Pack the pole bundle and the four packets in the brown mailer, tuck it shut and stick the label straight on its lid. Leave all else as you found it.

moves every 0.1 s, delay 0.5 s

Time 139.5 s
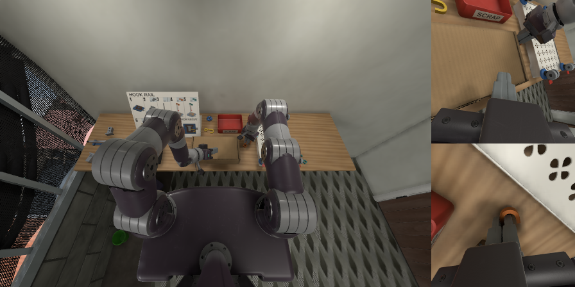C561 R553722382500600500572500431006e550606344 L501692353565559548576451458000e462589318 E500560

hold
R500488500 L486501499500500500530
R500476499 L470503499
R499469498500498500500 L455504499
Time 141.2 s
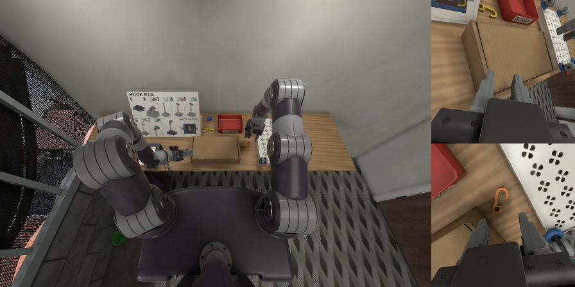C561 R555696376500600501595500467050e552579339 L464696353565559548576451458030e429593318 E500560

hold
hold
hold
R501499499
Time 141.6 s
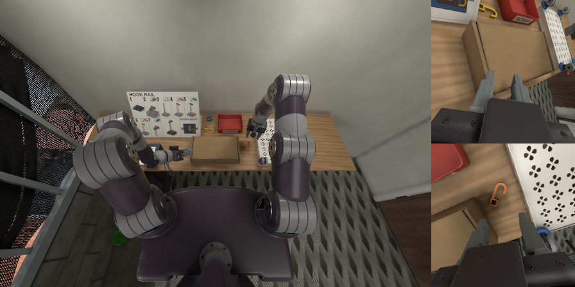C561 R555693374500600500597500477050e552576338 L464696353565559548576451458030e429593318 E500560

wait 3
B496500500
B484501500
B468503500
R500497494 B454504501
B448504501
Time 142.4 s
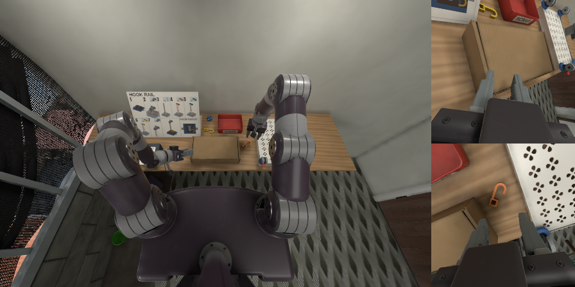C561 R556693374500600500597500476050e552576338 L464696353565559548576451458030e429593318 E500560

B451504501
B461504501
B476502500
hold
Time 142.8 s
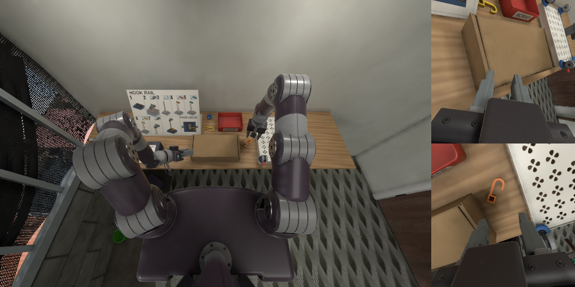C561 R555694372500600499597500476050e551576331 L464697351565559548576451458030e428593311 E500560

hold
hold
hold
hold
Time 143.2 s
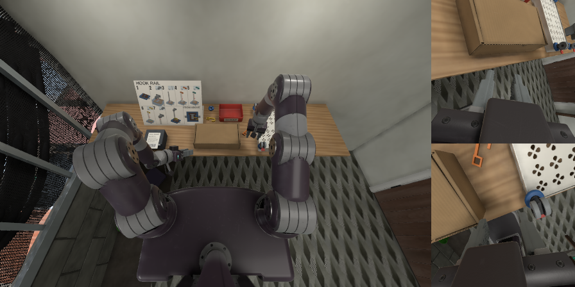C560 R556692376500600501597500476050e552577341 L464695354565558549576451457030e429593321 E500560

L492499497504501506500
L483502500508503513500
L474503501513504519500
L468504501516506524500
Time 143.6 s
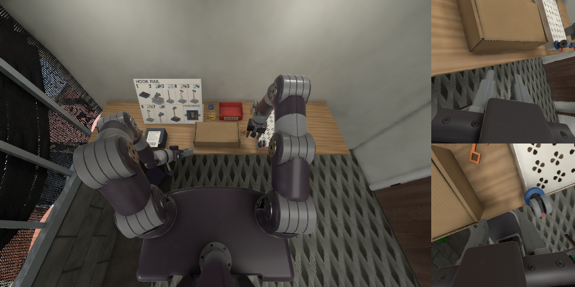C561 R556694374500600500597500476050e552577336 L464697352565559548576451458030e429593316 E500560

L464504500517506527500
R500499499 L463503500517506528500
L462503500518506529500e494503487
L462502501518506529500e489506492
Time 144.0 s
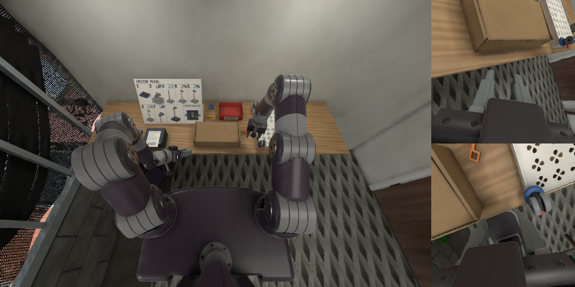C561 R556693374500600500597500476050e552576338 L460697353560562551579460454030e428592317 E500560

L463502501518505528500e485510496
Re500500500 L463501502518505528500e485514494
Re501500500 L462501501518505529500e484518491
Re500501501 L463500500518506529500e482521490
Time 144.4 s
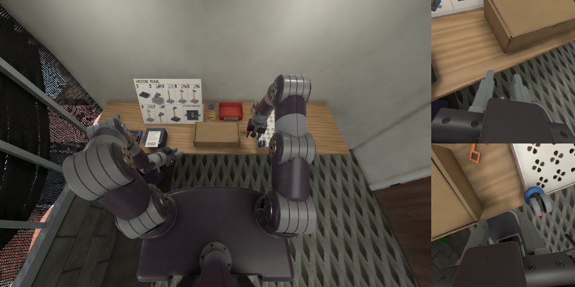C561 R556693374500600500597500476050e552577338 L444698354539567564580509441030e425592308 E500560

Re500502501 L464500500519506529500e481525489
Re500500500 L464499500519505528500e482528486
L464499500518505528500
L467498500517505526500
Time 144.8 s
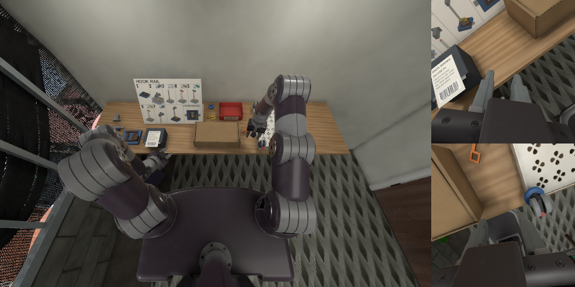C561 R556693374500600500597500476050e552576338 L430699354521561576565549442030e420595306 E500560

L474498499514504521500
L482499499510502515500
L491499499505501508500
L498499499502500503500
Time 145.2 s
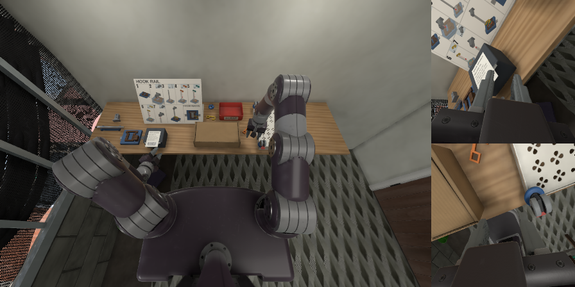C561 R556693374500600500597500476050e552576338 L413700355505542591528586458030e411608299 E500560

hold
hold
L500503510
L500508521
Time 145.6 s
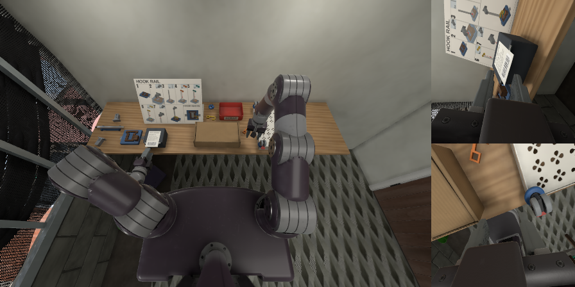C561 R556693375500600500597500476050e552577338 L403700355501526596501596474030e408616295 E500560

L501510525
L501507523500499500500
L500504521
R501499498 L500502517
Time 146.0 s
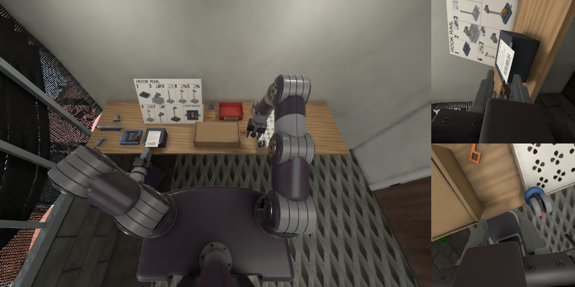C561 R556693374500600500597500476050e552577338 L403700355501526597500597474030e407616294 E500560

L501500509
L501499503
hold
L500499499500500500470
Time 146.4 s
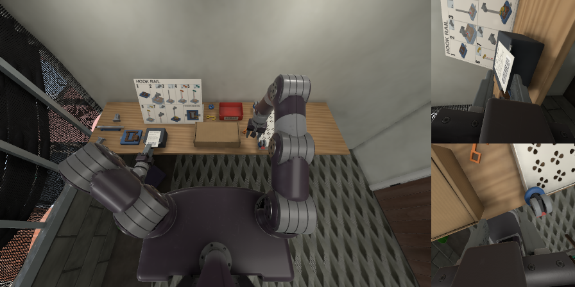C561 R556693374500600500597500476050e552577338 L403704365501525597500597475030e411621302 E500560

hold
hold
L501498499500500500500
hold
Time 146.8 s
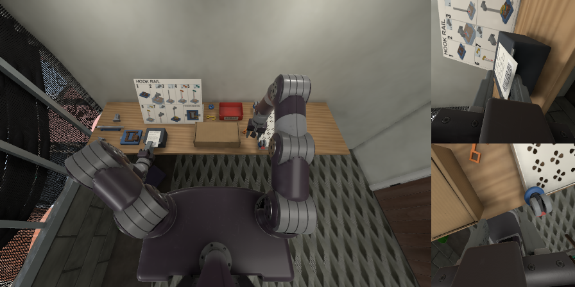C561 R556693374500600500597500476050e552576338 L402704370500525597500597475030e412622304 E500560

hold
hold
L501489499
L501479499
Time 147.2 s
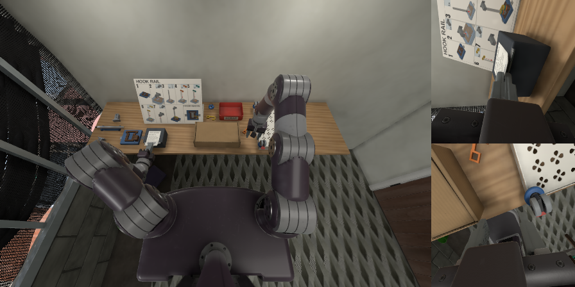C561 R556693374500600500597500476050e552576338 L402704369500526597500597474000e412622304 E500560

L501472498
L502469497
L509469498500500500500
L518472500
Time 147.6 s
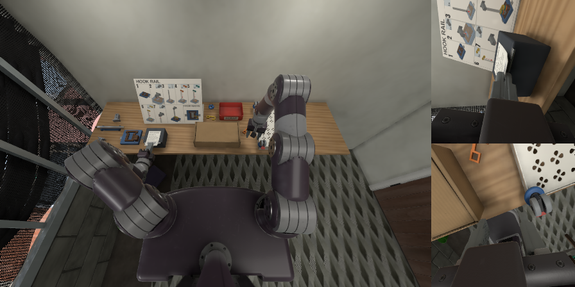C561 R556693374500600500597500476050e552576338 L402704369500526597500597474000e412620304 E500560

L534482505499501500500
Re500500500 L547492509498501500500e528486521
L554497510498501500500
L554498510498501500500
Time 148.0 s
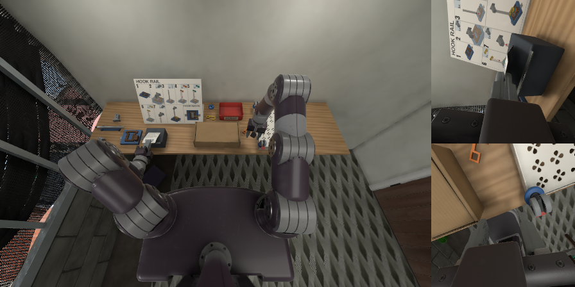C561 R556693374500600500597500476050e552576338 L403694369500526597500597474000e412611303 E500560

L554498510498501500500
Re500500500 L554497510498500500500e546493521
L554498509497500500500e548493518
Re500502501 L554498510497501500500e549494512
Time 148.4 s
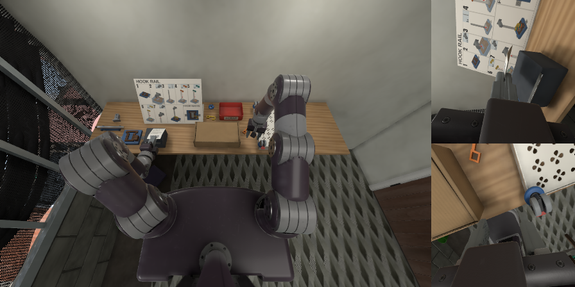C561 R556693374500600500597500476050e552577338 L418686372500529596500596471000e425601310 E500560

L554498510498501500500
L554498509498501500500
L554497510498501500500
L553498510497501500500
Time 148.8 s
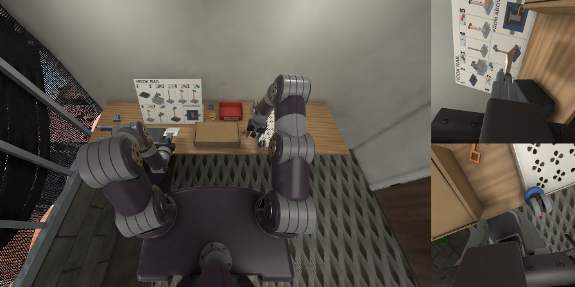C561 R556693374500600500597500476050e552577338 L438686376500532595500595468000e439599316 E500560

L553498510497501500500
L553498510497501500500
L552498510497501500500
L551497509497501500500
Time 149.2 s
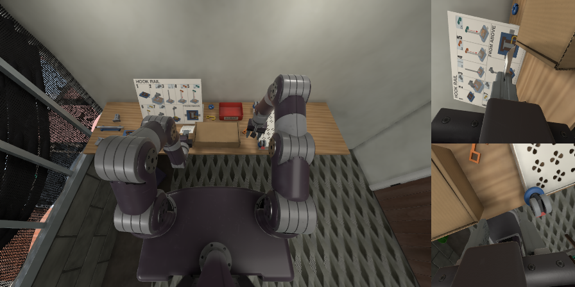C561 R556693374500600500597500476050e552576338 L463685381501536593500593465000e464596318 E500560

L542498507
L530498505498500500500
L516498502
hold
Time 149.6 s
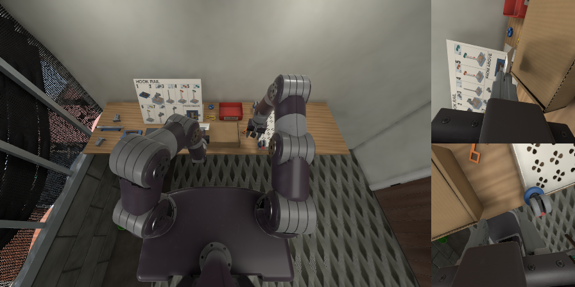C561 R556693374500600500597500476050e552577338 L486685385501539592499592461000e480595316 E500560

L499499499500501499500
hold
hold
hold
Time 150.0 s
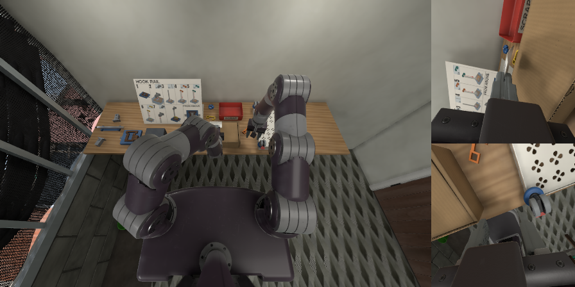C561 R555693374500600500597500476050e552577338 L502685388501542591499591458000e488595315 E500560

hold
hold
L498499500
hold
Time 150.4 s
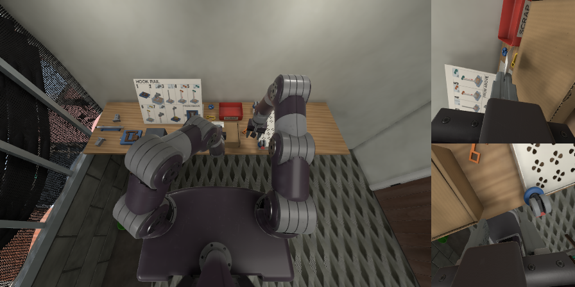C561 R556693374500600500597500476050e552577338 L503685388502542591499591458000e488595315 E500560

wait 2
L497509497
L496520495
L496525494
L498523494
L499521493500500501500
